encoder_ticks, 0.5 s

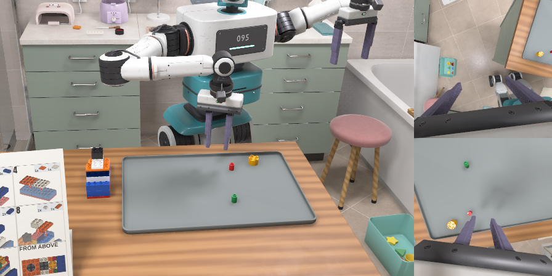R joints 92 55 -86 123 -86 94 108, 373 -216 89, 0 -1 -100, -64 -77 1, 43. L joints 137 58 -103 107 -58 109 -129, 364 288 297, 0 0 -100, 0 -100 0, 128. Torso joints 343. Base. Camera 1511 -936 838, -75 45 -48, 49 87 5
3100,2676,1064,3449,1072,3120,3277,43,3609,2712,881,3262,1388,3293,582,128,343,0,0,2048

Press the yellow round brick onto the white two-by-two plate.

3091,2451,1021,3339,1041,3072,3453,43,3616,2712,869,3263,1390,3286,579,128,344,0,0,2048
